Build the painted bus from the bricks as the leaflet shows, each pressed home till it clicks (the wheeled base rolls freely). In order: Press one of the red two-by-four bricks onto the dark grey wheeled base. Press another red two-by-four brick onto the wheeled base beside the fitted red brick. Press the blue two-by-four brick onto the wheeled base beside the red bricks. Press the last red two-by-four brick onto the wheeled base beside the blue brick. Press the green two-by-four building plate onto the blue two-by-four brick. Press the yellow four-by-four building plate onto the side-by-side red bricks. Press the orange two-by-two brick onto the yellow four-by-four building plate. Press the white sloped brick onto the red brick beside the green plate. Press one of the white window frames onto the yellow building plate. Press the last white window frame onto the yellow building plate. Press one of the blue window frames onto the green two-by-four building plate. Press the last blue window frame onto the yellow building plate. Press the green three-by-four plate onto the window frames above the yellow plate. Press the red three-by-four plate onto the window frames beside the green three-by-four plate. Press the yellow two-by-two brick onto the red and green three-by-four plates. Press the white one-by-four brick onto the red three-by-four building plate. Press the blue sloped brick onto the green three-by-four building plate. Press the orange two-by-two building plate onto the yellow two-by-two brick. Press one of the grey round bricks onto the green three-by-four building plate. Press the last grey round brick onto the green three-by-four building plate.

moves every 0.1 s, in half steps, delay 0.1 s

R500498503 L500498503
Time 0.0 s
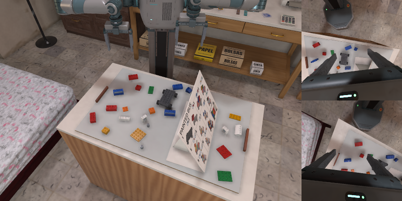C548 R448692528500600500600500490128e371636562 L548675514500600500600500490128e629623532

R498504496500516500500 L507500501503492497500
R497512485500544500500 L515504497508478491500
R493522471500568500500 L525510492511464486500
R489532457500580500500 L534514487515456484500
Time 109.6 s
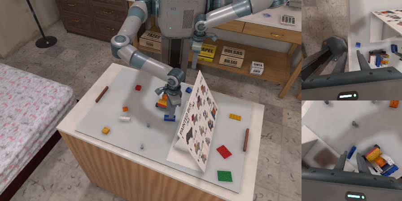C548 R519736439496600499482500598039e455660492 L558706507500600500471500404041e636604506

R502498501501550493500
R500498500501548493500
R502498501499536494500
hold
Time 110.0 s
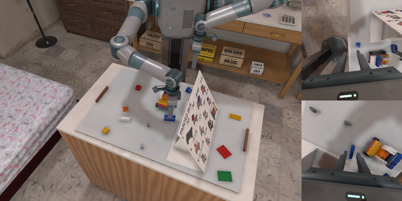C548 R519736438499600500508500600039e454661493 L558706507500600500471500404041e636604506

hold
hold
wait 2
R499524502 L526502490500502500500
R499546504 L553508479
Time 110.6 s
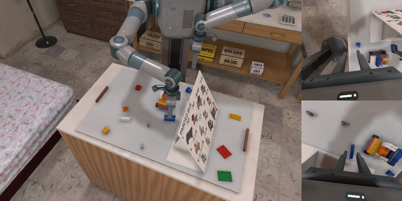C548 R519736438500600500512500599039e454662493 L558706507500600500471500404041e636605506

R499554504 L587512463500504500500
R503544503 L609516455500506500500e608536532
R502528501 L624518449500506500500e618540542
R500518503 L630520449500508500500e617544550
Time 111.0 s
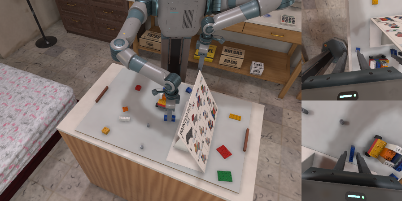C548 R519744439500600500512500599039e454666493 L572708500500600500469500405041e653610511

L631520447498510499500e612548553
R499502502500500500462 L631520447498512499500e604548557
L631520444498514499500e594548556
R500496503 L631520444498514499500e584546556
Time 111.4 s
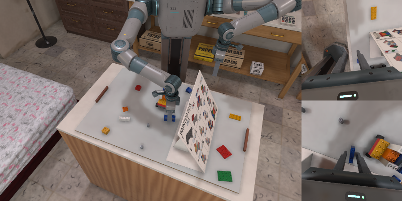C548 R519746439500600500512500599024e454667493 L593712491499600500463500407041e671617520

R500478503 L630520446498516499500e575546554
R497454503 L631520447498516499500e566546552
R497432503 L631520447500518497500e559544548
R497420503 L631518447500518497500e550540543
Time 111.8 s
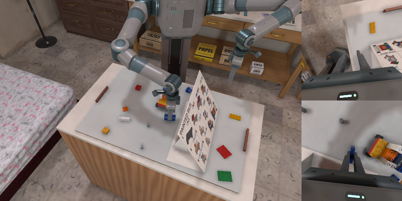C548 R519742439500600500512500599015e454664493 L614715482499600500455500411041e683624530

R497424503 L630518446498518499500
R499436502 L630518446498518499500e539554532
R497460503 L631520444498518499500
L631520444498518499500
